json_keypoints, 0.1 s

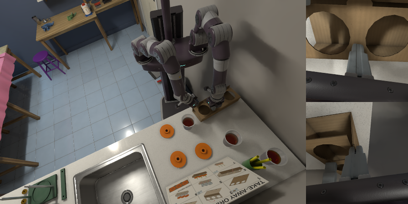R 369 138 80, -14 50 -86, -90 -43 -10, 1. L 413 242 72, 6 2 -100, -30 95 0, 0. Base. Camera 856 -17 998, -50 -14 -85, 3 98 -18
{"right": {"points": [386.7, 78.0, 182.3, 378.6, 141.9, 80.5, 360.1, 133.1, 78.5]}, "left": {"points": [406.1, 239.6, 191.8, 410.3, 251.8, 72.0, 416.3, 232.7, 72.0]}, "base": [0.0, 0.0, 0.000]}

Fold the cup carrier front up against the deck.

{"right": {"points": [384.4, 77.2, 181.2, 378.6, 142.1, 80.0, 360.8, 133.5, 77.5]}, "left": {"points": [403.4, 238.8, 187.8, 407.5, 250.8, 68.1, 413.6, 231.7, 68.0]}}
